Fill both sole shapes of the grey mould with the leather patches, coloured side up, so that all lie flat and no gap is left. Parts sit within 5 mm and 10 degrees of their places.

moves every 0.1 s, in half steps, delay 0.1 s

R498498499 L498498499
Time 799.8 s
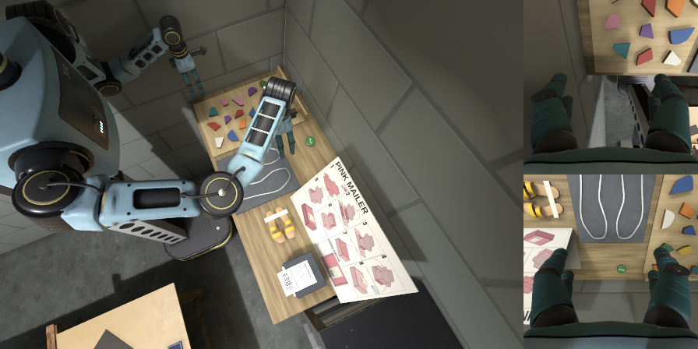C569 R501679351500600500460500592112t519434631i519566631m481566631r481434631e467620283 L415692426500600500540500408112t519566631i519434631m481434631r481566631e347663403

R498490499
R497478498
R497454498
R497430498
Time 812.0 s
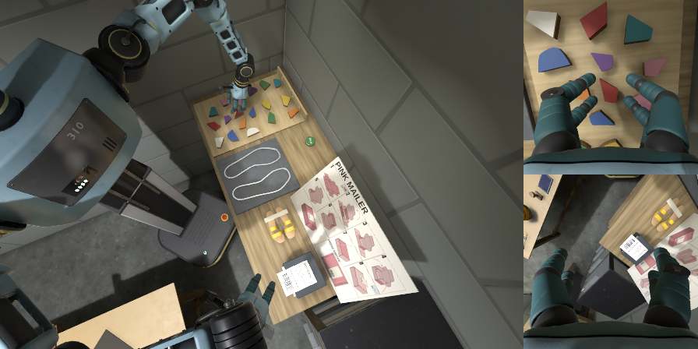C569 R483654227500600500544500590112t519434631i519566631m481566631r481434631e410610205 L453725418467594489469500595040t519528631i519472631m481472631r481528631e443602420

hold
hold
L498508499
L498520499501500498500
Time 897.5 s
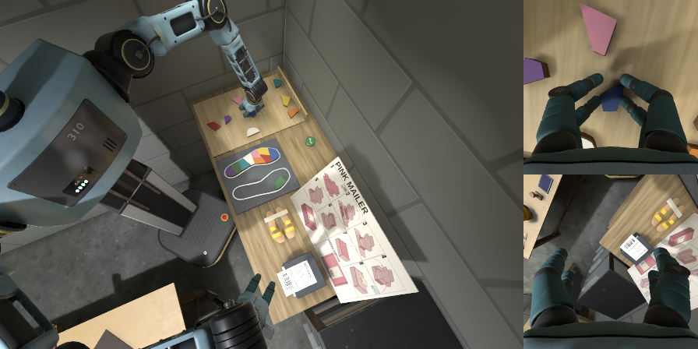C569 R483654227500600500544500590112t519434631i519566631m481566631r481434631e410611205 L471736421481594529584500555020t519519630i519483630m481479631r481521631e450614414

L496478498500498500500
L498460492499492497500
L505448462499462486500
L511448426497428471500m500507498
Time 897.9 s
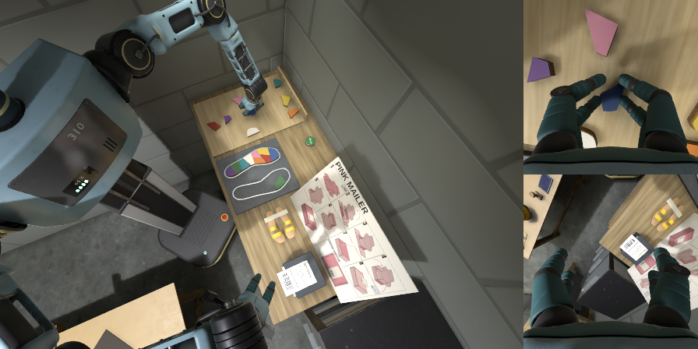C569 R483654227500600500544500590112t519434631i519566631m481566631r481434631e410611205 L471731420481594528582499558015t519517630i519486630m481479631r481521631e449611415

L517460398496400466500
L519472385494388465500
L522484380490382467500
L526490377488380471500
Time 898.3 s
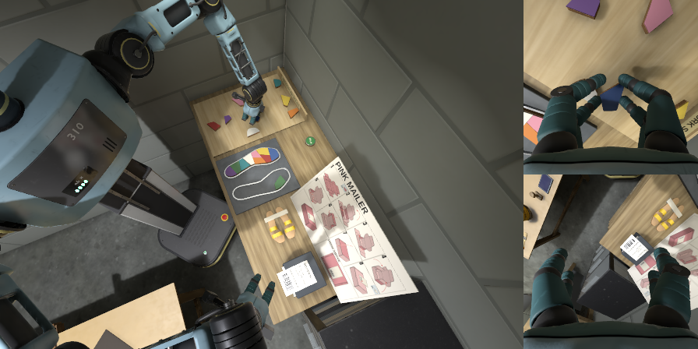C569 R483654226500600500544500590112t519434631i519566631m481566631r481434631e410611205 L474725403488598517534488593015t519517630i519486630m481479631r481521631e448605417

L530494378484380475500
L535494378482380479500
L536494379479380484500e522528480
L540496381477380488500
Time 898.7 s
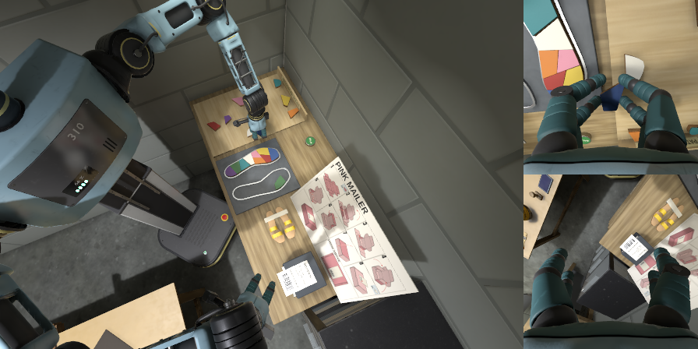C569 R483654227500600500544500590112t519434631i519566631m481566631r481434631e410611205 L480724381497600502461497592015t519517630i519486630m481479631r481521631e450608416

L543496382474380493500
L547498384472380496500
L549500388470378502500
L549502392468380505500
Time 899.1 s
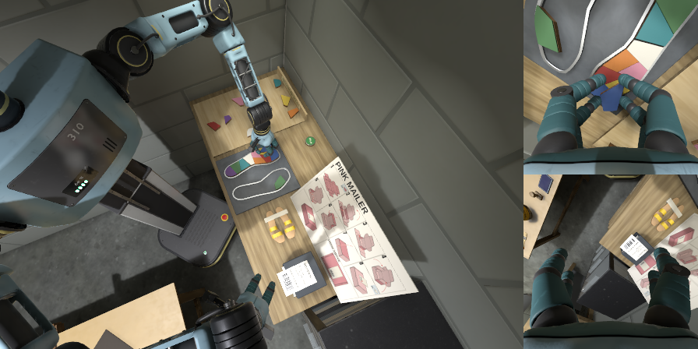C569 R483654226500600500544500590112t519434631i519566631m481566631r481434631e410610205 L489724359505599487409510541015t519517630i519486630m481479631r481521631e454614412

L545506399466386509500
L541510411467396511500
L533520431472418510500e512544465
L523526453480442507500e510536469
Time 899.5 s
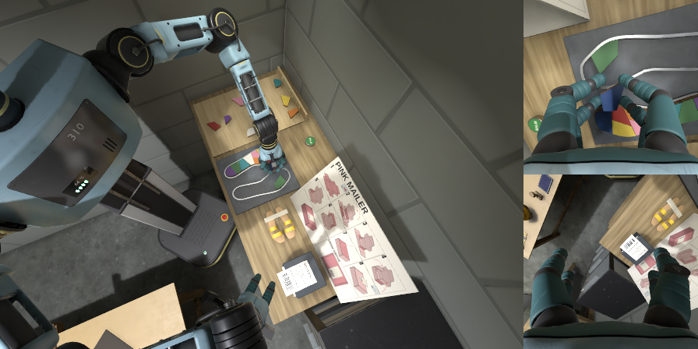C569 R483654227500600500544500590112t519434631i519566631m481566631r481434631e410610205 L497725342512596474404505473015t519517630i519486630m481479631r481521631e457622406

L511526476488466505500
L503518490
L499510497498496499500
hold
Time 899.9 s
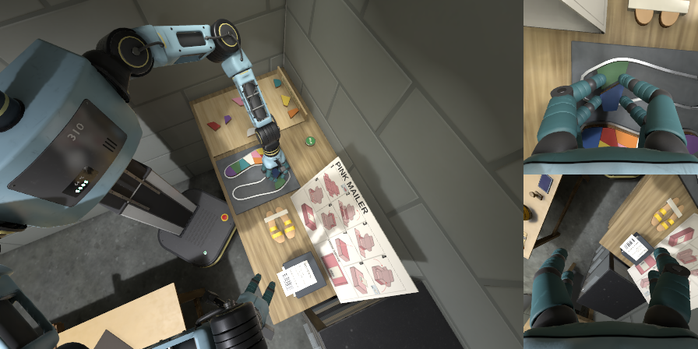C569 R483654226500600500544500590112t519434631i519566631m481566631r481434631e410610205 L500729337515594470411499454015t519517630i519486630m481479631r481521631e458627402

L497500501
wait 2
L496502498500502500500
L496506498
L496512498500502500500
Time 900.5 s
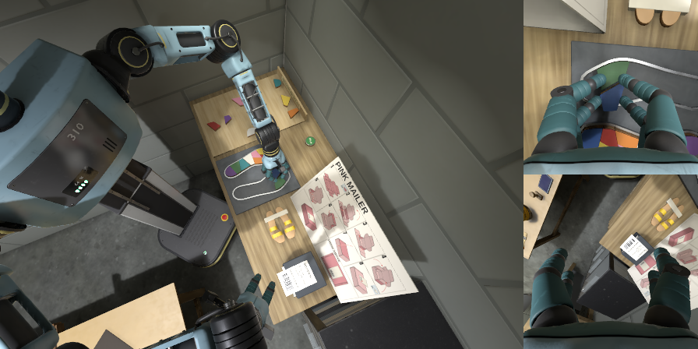C569 R483654226500600500544500590112t519434631i519566631m481566631r481434631e410610205 L500730337516594470411500455015t519517630i519486630m481479631r481521631e458628401

L496514498
L499514497
L499510497
L499508497
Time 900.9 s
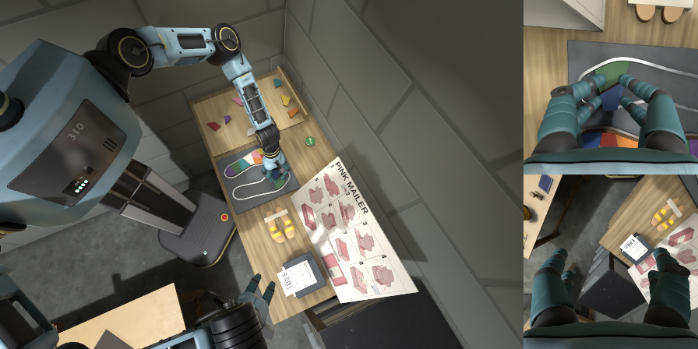C569 R483654227500600500544500590112t519434631i519566631m481566631r481434631e410610205 L500732337515594469411500455015t519517630i519486630m481479631r481521631e458629400

L498510499r500494498
Lt500502501i500497501m500504499r500497499
Lt500506501i500491501m500498499r500502499
Lt500509501i500488502m500495500r500505500
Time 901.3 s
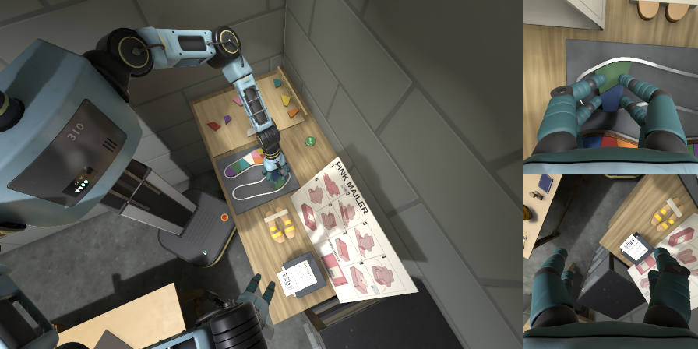C569 R483654227500600500544500590112t519434631i519566631m481566631r481434631e410610205 L500734337515594469411500455016t519518630i519486630m481479631r481521631e458631399

Li500489501m500494500r500506500
hold
Lr500503500
Lm500499500r500501500
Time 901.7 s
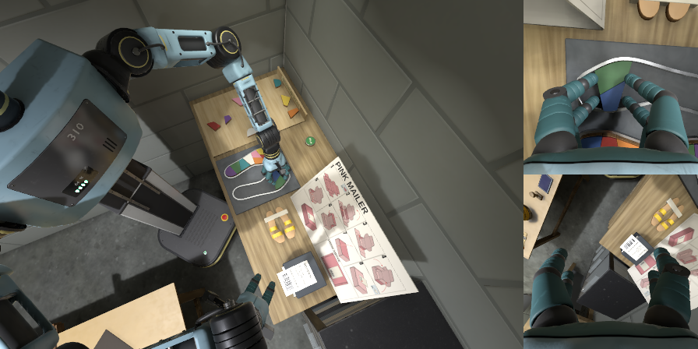C569 R483654227500600500544500590112t519434631i519566631m481566631r481434631e410610205 L500735337515594469411500455035t519526631i519475631m481474631r481526631e458631399

hold
hold
L496478500501502498500
L494458503504510497500
L480448521514540492500
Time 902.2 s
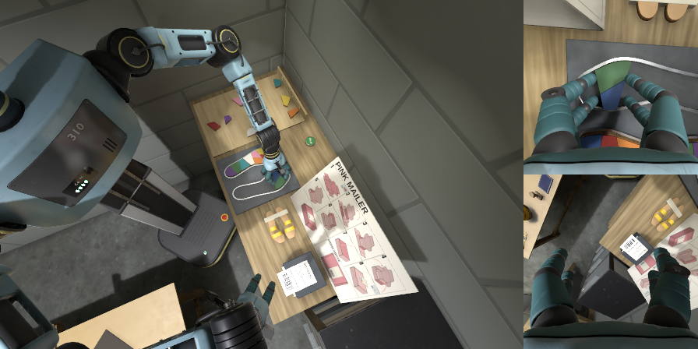C569 R483654226500600500544500590112t519434631i519566631m481566631r481434631e410610205 L500733337515594470410500456037t519526631i519473631m481473631r481527631e458630399

L465450540526576487500t500506500i500495500m500494500r500505500
L451462557534604484500t500514500i500487500m500487500r500513500
L446474566537618486500
L445486572537624490500
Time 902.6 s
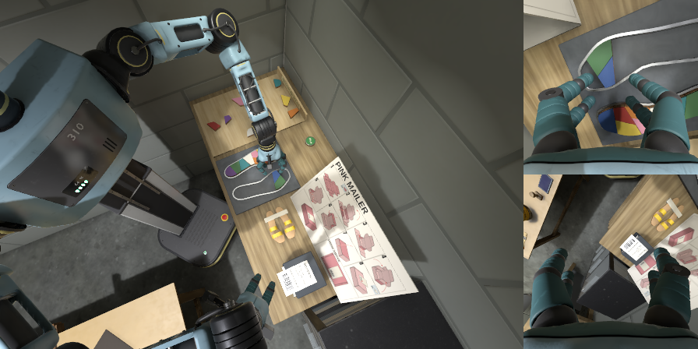C569 R483654227500600500544500590112t519434631i519566631m481566631r481434631e410610205 L494725344511597478401512502052t519535631i519467631m481466631r481533631e457622405

L445492577535626494500
L447496581532626499500
L450496584530626503500
L453496586527628508500m500499500
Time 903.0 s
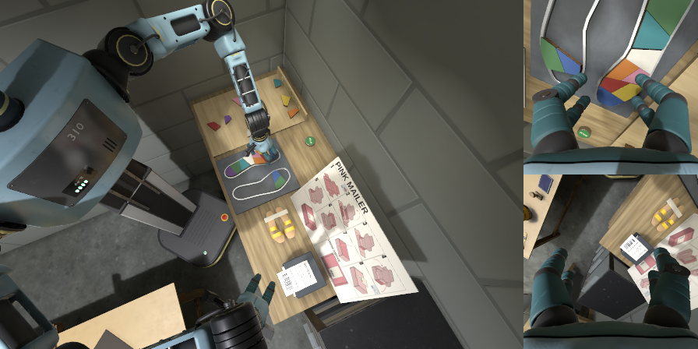C569 R483654227500600500544500590112t519434631i519566631m481566631r481434631e410610205 L485723358504600493431508572064t519540631i519461631m481461631r481540631e455616410

L454498589526628514500
L458498591524626518500
L463500589522626523500
L468500588519626528500
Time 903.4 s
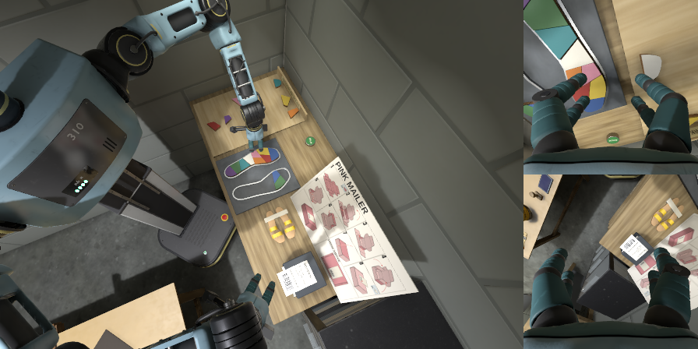C569 R483654227500600500544500590112t519434631i519566631m481566631r481434631e410610205 L478723375497600509502491600064t519540631i519460631m481460631r481540631e453612413

L473502588519624533500
L477506581515618535500
L481510574512608536500
L485518558508586532500
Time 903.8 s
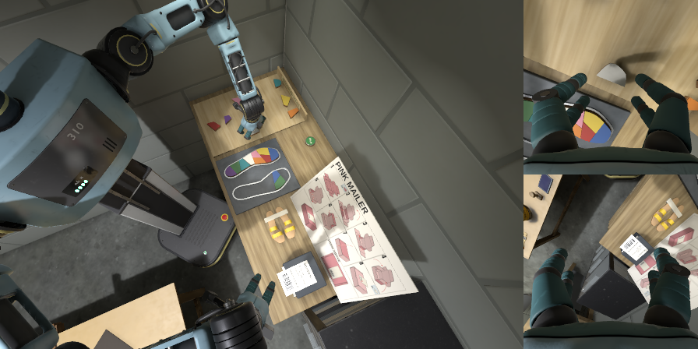C569 R483654227500600500544500590112t519434631i519566631m481566631r481434631e410610205 L473724390490597524571491570064t519540631i519460631m481460631r481540631e451610415

L490522540505562523500
L493522521502534513500
L496516507e513510489
L497508501502504501500e509506491
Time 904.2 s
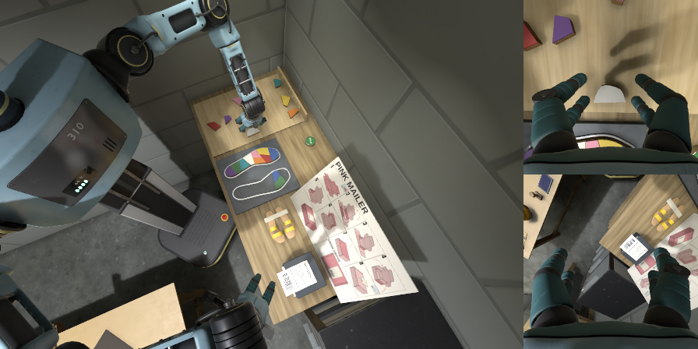C569 R483654227500600500544500590112t519434631i519566631m481566631r481434631e410610205 L472728398486594531592500540064t519540631i519460631m481460631r481540631e452612414

hold
hold
hold
L496508498
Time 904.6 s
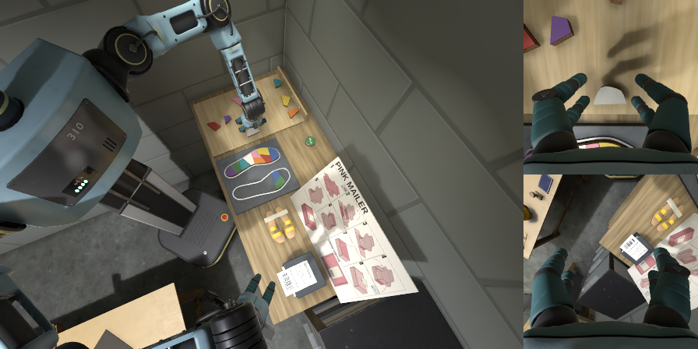C569 R483654226500600500544500590112t519434631i519566631m481566631r481434631e410610205 L472729397486594532592500539064t519540631i519460631m481460631r481540631e453613413

L496518498
L498528499
L498530499t500494500i500505500m500506500r500495500
L498526499t500490500m500510500
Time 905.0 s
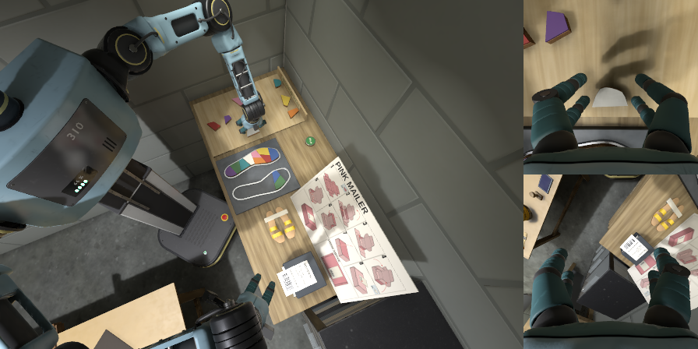C569 R483654227500600500544500590112t519434631i519566631m481566631r481434631e410610205 L472732397486594532592500539064t519540631i519460631m481460631r481540631e454615412

L496518498t500495500m500505500
Lt500495500i500505500m500505500r500495500
Lt500497500i500505500m500503500r500495500
Lt500499500i500501500m500501500r500499500
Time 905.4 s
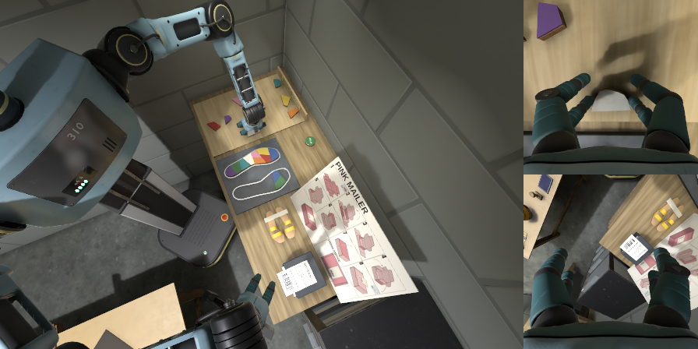C569 R483654227500600500544500590112t519434631i519566631m481566631r481434631e410610205 L472735397486594532592500540050t519532631i519466631m481467631r481535631e454617410

Lt500498499i500504499m500505499r500495499
hold
L498496499t500496499i500505499m500507499r500494499
L498480499r500494499
L504460493498506499500t500498500
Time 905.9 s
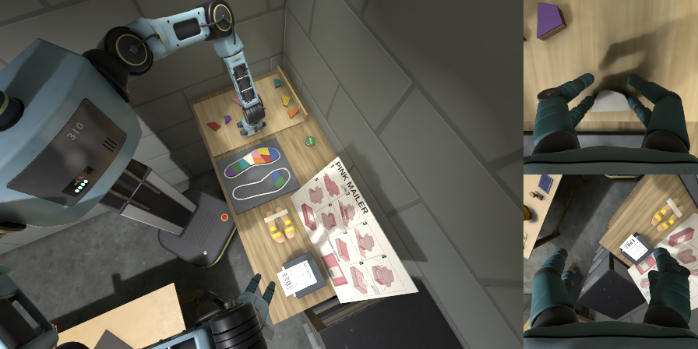C569 R483654227500600500544500590112t519434631i519566631m481566631r481434631e410610205 L472735397486594532592500539042t519529630i519471630m481468631r481533631e454617410

L524444465496526500500t500502501i500499501m500502500r500496500
L547440434491552500500i500498501
L569450406489572499500m500503500r500495500
L581466392489584499500
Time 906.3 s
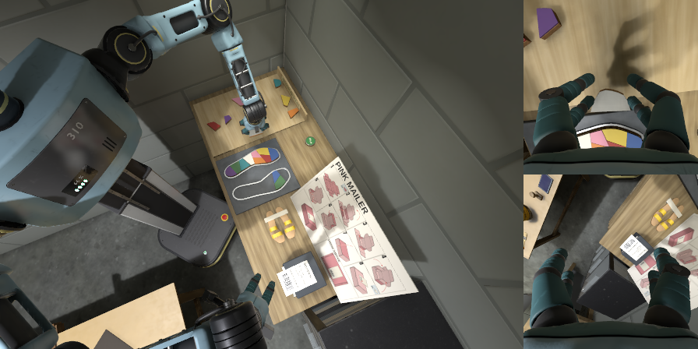C569 R483654227500600500544500590112t519434631i519566631m481566631r481434631e410610205 L477726390493595530598501521043t519529631i519471631m481468631r481533631e454613412

L586480383492588498500r500494500
L585488380496590498500m500505499
L585494378500588496500r500494499e548536437
L582500378504588493500m500506499r500493499e550534429
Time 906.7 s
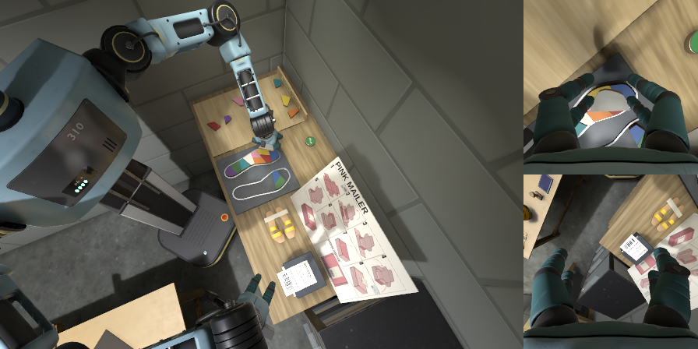C569 R483654227500600500544500590112t519434631i519566631m481566631r481434631e410610205 L493723370508596526594501467044t519530631i519470631m481467631r481532632e459617406

L577508383505584491500
L570514392507576492500m500507499r500493499
L552524417508558493500m500508499
L533530443506540494500r500492499
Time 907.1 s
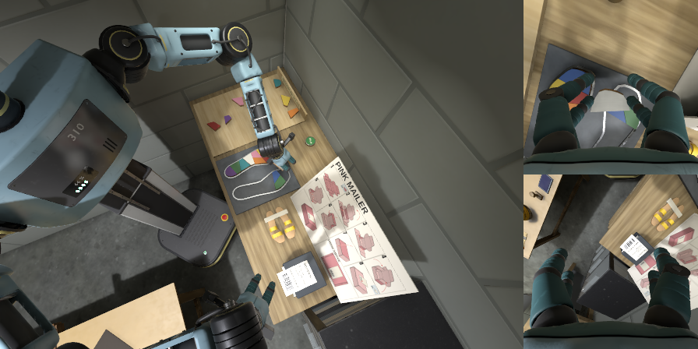C569 R483654226500600500544500590112t519434631i519566631m481566631r481434631e410611205 L508725349524595521567500426044t519530631i519470631m481467631r481532632e467623393

L514528469m500509499
L504520488r500491498
L498510499
Lm500509499
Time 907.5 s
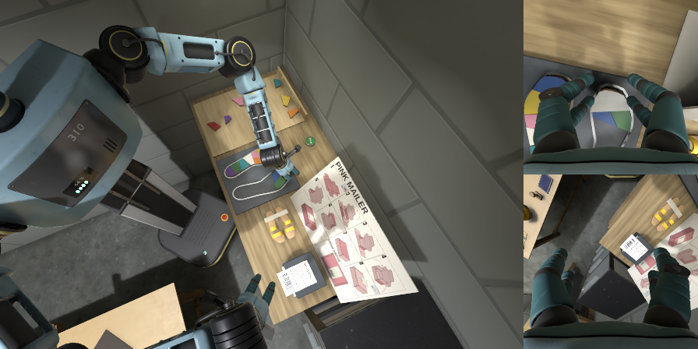C569 R483654226500600500544500590112t519434631i519566631m481566631r481434631e410611205 L511729344528594520557500418044t519530631i519470631m481468631r481532631e469628386

Lm500510498r500491498
hold
Lm500511498r500490498
Lm500511498
Lm500511498
Lm500512498r500489498
L500502500
L503506499500502500500r500488498
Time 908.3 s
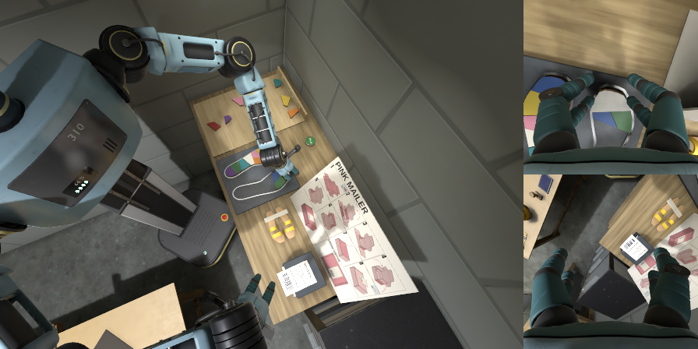C569 R483654226500600500544500590112t519434631i519566631m481566631r481434631e410611205 L511730344528594519558500418044t519530631i519470631m481468631r481532631e469628386

L501510498
L499512497m500513498
L495512497
L493510496r500487498
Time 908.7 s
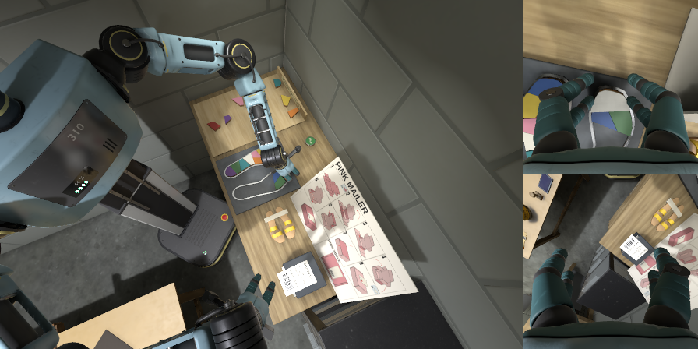C569 R483654226500600500544500590112t519434631i519566631m481566631r481434631e410611205 L512731344528594519557500418044t519530631i519470631m481468631r481532631e469629385

L495508497m500514498
L496508498t500506500i500494500m500507499r500493499
Lt500509500i500491500m500503499r500497499
L496504500m500502499r500498499
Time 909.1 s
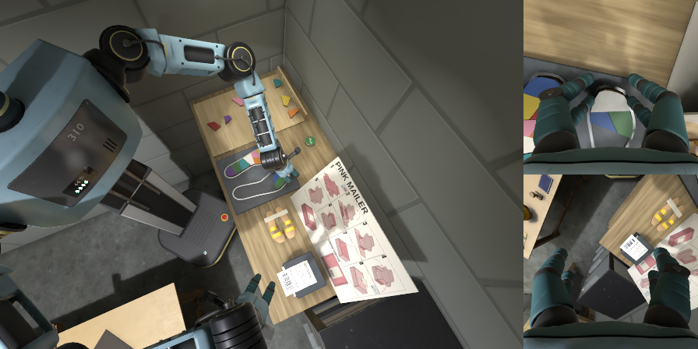C569 R483654226500600500544500590112t519434631i519566631m481566631r481434631e410611205 L511733343528594519557500418045t519531631i519469631m481468631r481532631e469630383

L497500501m500501499r500499500
Lm500500499r500500499
Lm500499500r500501500
Lm500498500r500502500
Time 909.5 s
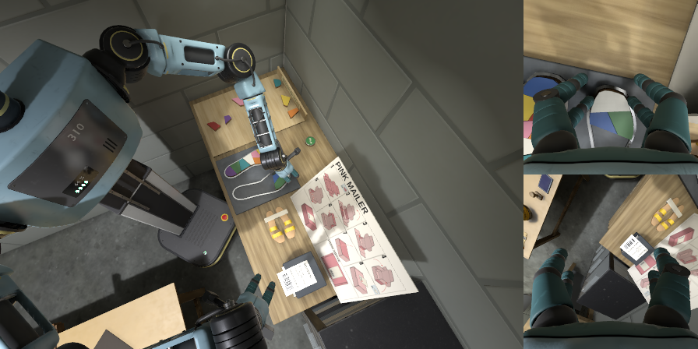C569 R483654226500600500544500590112t519434631i519566631m481566631r481434631e410611205 L511734343528594519557500418061t519539631i519462631m481467631r481533631e469630383

Lm500497500r500503500
Lm500495500r500504500
Lr500504500
hold
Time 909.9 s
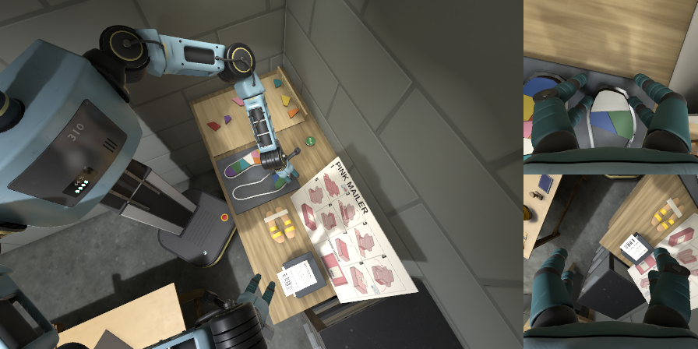C569 R483654226500600500544500590112t519434631i519566631m481566631r481434631e410611205 L511734343528594519557500418061t519539631i519462631m481465631r481536631e469630383

hold
hold
Lr500501500
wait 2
L496480500
L491462504
L467448532
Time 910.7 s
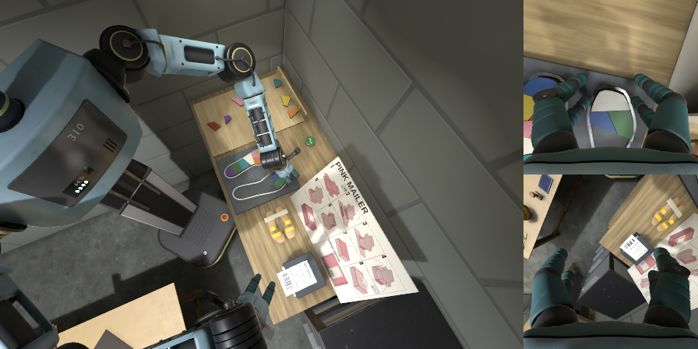C569 R483654226500600500544500590112t519434631i519566631m481566631r481434631e410611205 L511733343528594519557500418061t519539631i519462631m481462631r481539631e469630384

L440446565t500494500i500506500m500505500r500494500
L415454593t500490500i500510500r500490500
L402468609t500495500i500506500m500505500r500495500
L395480614502502501500t500495500i500505500m500505500r500495500
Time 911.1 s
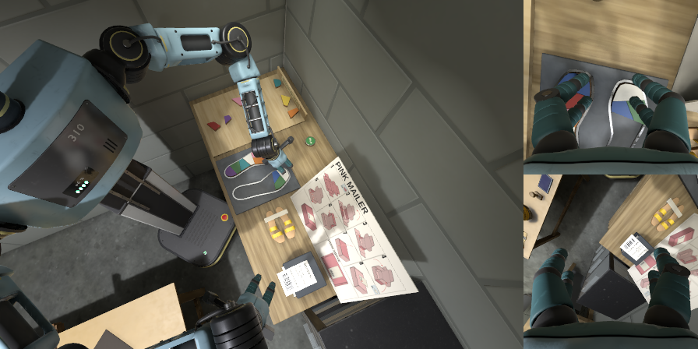C569 R483654226500600500544500590112t519434631i519566631m481566631r481434631e410611205 L503724353529594519557499418053t519534631i519465631m481464631r481535631e465622396

L392488615t500497500i500504500m500505500r500496500
L392492615m500505500
L393496613t500497499i500504499r500496500
L393498613t500496499i500506498m500505499r500495499
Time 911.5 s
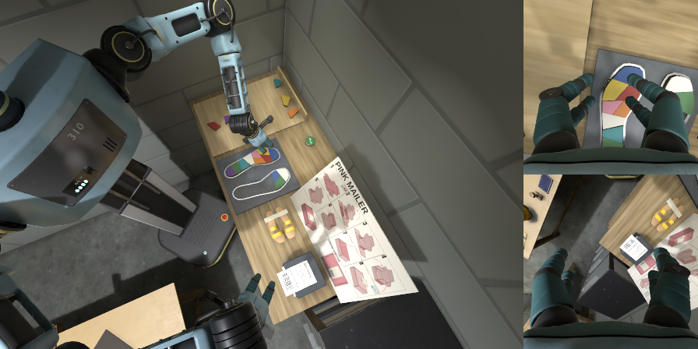C569 R483654227500600500544500590112t519434631i519566631m481566631r481434631e410611205 L485722373529594519556499417042t519529631i519471631m481470631r481530631e455613411

L395500614t500499500i500500499m500501500r500499500
L394504616500502500500t500501500i500499500
L395508614
L399512607
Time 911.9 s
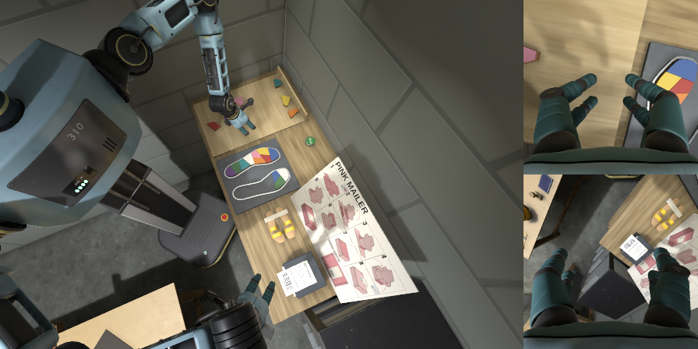C569 R483654227500600500544500590112t519434631i519566631m481566631r481434631e410611205 L466722393529594519556499417038t519527631i519473630m481472631r481527631e445603419

L408516598r500501500
L428522575
L449526552
L471524528
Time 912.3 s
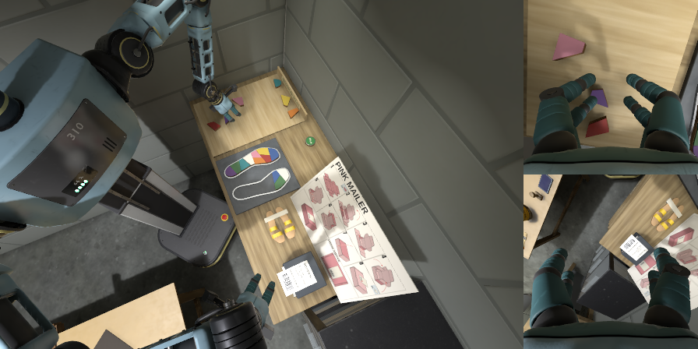C569 R483654227500600500544500590112t519434631i519566631m481566631r481434631e410610205 L450725411529594518555499417040t519528631i519472631m481472631r481528631e442600421

L487516511502500501500
hold
L498502499
hold
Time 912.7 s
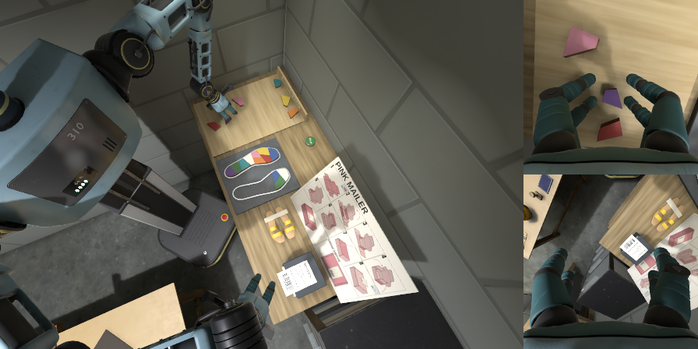C569 R483654227500600500544500590112t519434631i519566631m481566631r481434631e410610205 L447728415529594519555500416040t519528631i519472631m481472631r481528631e443603420

hold
hold
L496508498
L496518498
L498528499
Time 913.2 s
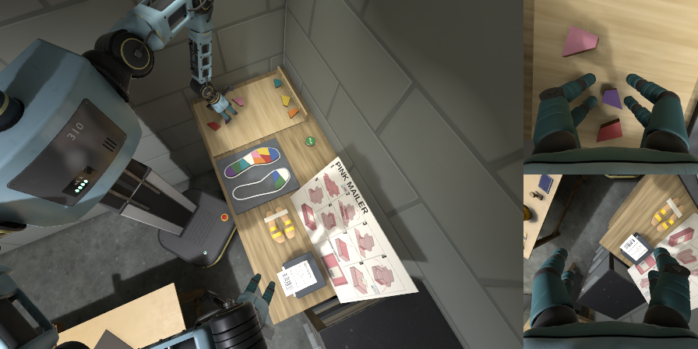C569 R483654227500600500544500590112t519434631i519566631m481566631r481434631e410610205 L447729415529594519555500416040t519528631i519472631m481472631r481528631e443603420

L498530499t500495500i500505500m500505500r500495500
L498526499t500499500i500502500m500502500r500498500
L496518498t500497499i500505499m500505499r500495499
L496510498t500496500i500504500m500504500r500496500
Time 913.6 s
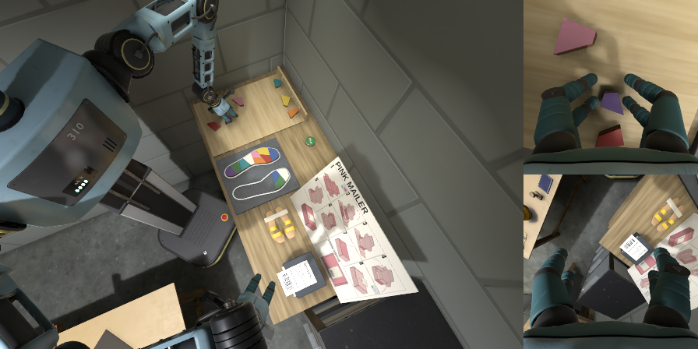C569 R483654227500600500544500590112t519434631i519566631m481566631r481434631e410610205 L447734415529594519555500417035t519526631i519475631m481474631r481526631e445609418

Lt500496501
Lt500497501i500503501m500503501r500496501
Lt500496501i500503501m500504501r500496501
Lt500496500i500503500m500504500r500501500
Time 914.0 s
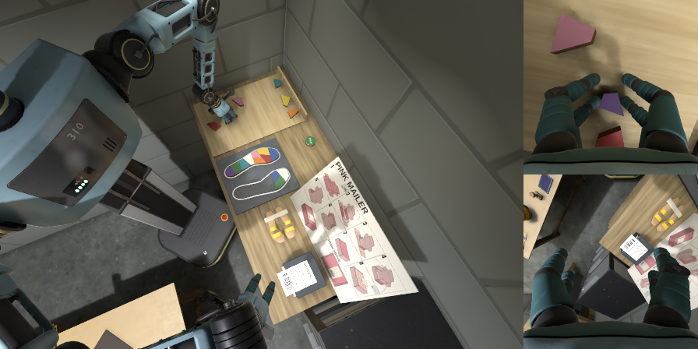C569 R483654227500600500544500590112t519434631i519566631m481566631r481434631e410610205 L447735414529594519555500416027t519522631i519479631m481478631r481522631e446610418

Lt500497499i500503499m500504499r500496499
L498488499i500503499m500504498r500495498
L498468499t500497499i500505499m500506498r500492498
L510452481491478500500
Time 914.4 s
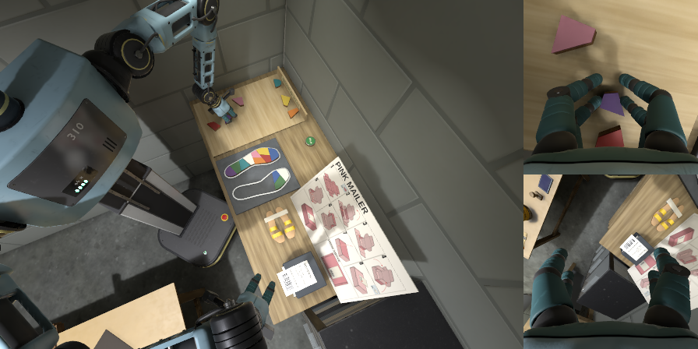C569 R483654227500600500544500590112t519434631i519566631m481566631r481434631e410611205 L447734414529594519555500416020t519518630i519482630m481479631r481522631e445610418

L526448453478446499500
L541456424468414501500
L546468407464398503500
L548480399465390506500
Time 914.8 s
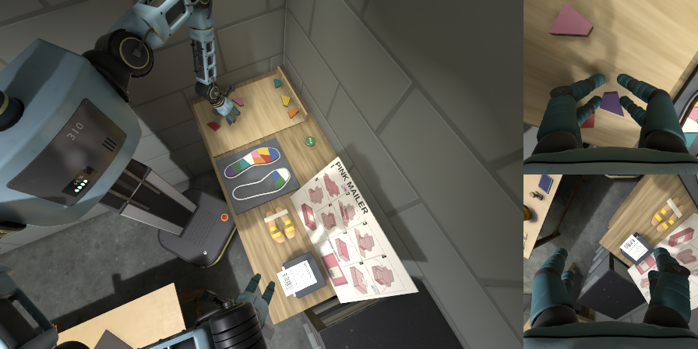C569 R483654227500600500544500590112t519434631i519566631m481566631r481434631e410610205 L452726406522596516581491442015t519516630i519485630m481479631r481521631e443601420

L548488394466388509500t500502501i500496501m500503500r500497500
L545492392469386511500m500504500r500496500
L544494390474388513500t500502501
L545494388480388516500m500505500r500495500
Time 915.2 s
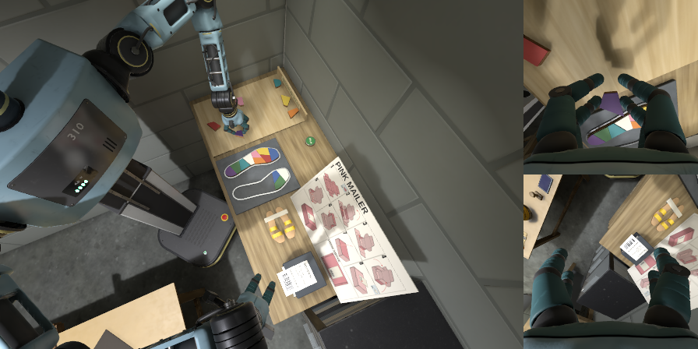C569 R483654227500600500544500590112t519434631i519566631m481566631r481434631e410610205 L461724387509599507599490509019t519517631i519483631m481479631r481521632e445602419

L544496385483388518500m500506499r500494499e545542467
L545496383487390520500
L548496383490390522500m500507499r500493498
L550496382494392524500
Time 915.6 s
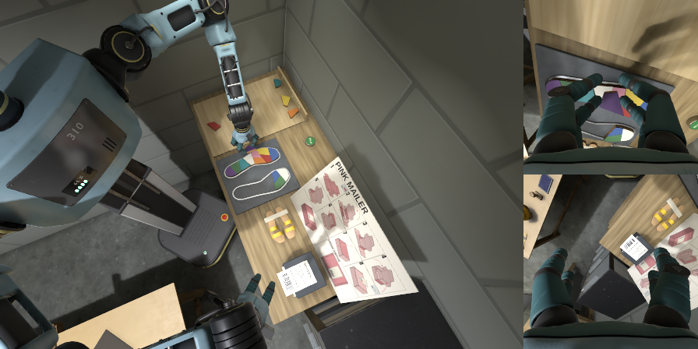C569 R483654227500600500544500590112t519434631i519566631m481566631r481434631e410610205 L469724366496600498571504570020t519518631i519482631m481479632r481521632e452609414

L551498380497392526500m500508498r500492498
L553500381501394528500
L556502380504396530500m500509497r500491497e553548419
L556504385506400531500
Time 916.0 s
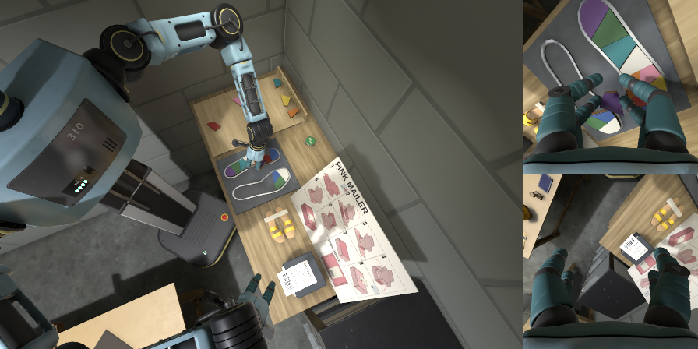C569 R483654227500600500544500590112t519434631i519566631m481566631r481434631e410610205 L478724345483598490511512599020t519518631i519482631m481479632r481521632e461618404

L556508392509406530500m500509497r500490497
L546516411509424525500m500510497r500490497
L534522434508444518500
L518524462506466510500m500510496r500489496
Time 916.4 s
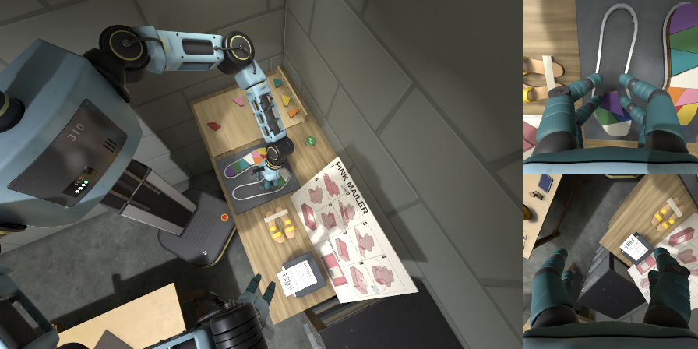C569 R483654226500600500544500590112t519434631i519566631m481566631r481434631e410610205 L488726327472595484457503590020t519518631i519482631m481480632r481521632e469626388

L507520483m500511496
L501512498r500488496
Lm500512496
L499500502498500499500r500488496
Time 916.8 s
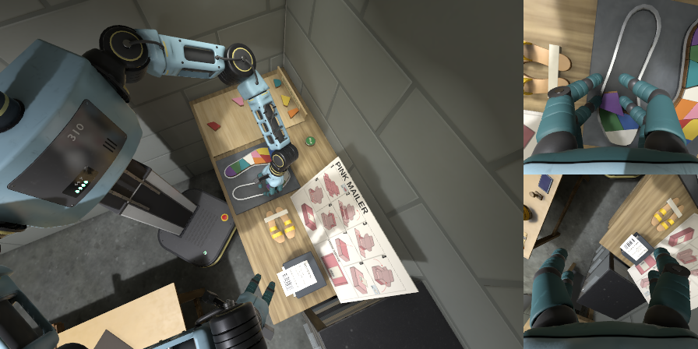C569 R483654226500600500544500590112t519434631i519566631m481566631r481434631e410610205 L490730324471594482447499585020t519518631i519482631m481480632r481520631e469630382

hold
Lm500513495r500487496
hold
hold
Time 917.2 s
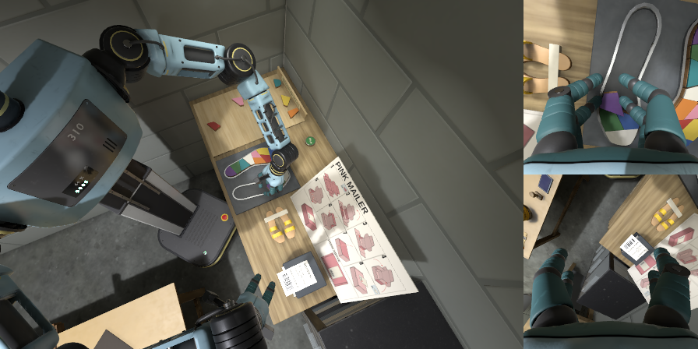C569 R483654226500600500544500590112t519434631i519566631m481566631r481434631e410610205 L490730324471594482447500585020t519518631i519482631m481480631r481520631e469630382

L496502500m500514495r500486495
L496506500
L496510500r500485495
L496514498m500515495
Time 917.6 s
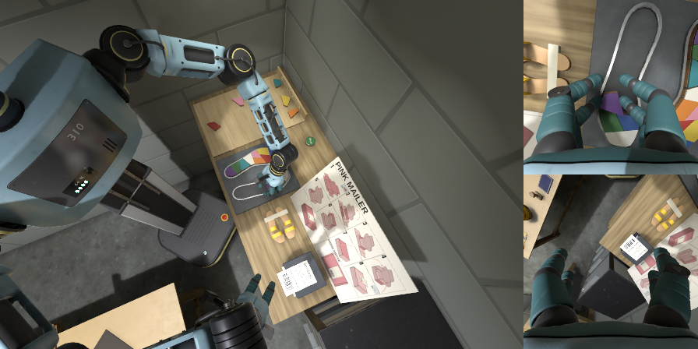C569 R483654226500600500544500590112t519434631i519566631m481566631r481434631e410610205 L490730324471594482447500585020t519518631i519482631m481480631r481520631e469631382

L498512499
L498510499r500484495
L498508499m500516495
L497510501t500507500i500494500m500510496r500490496
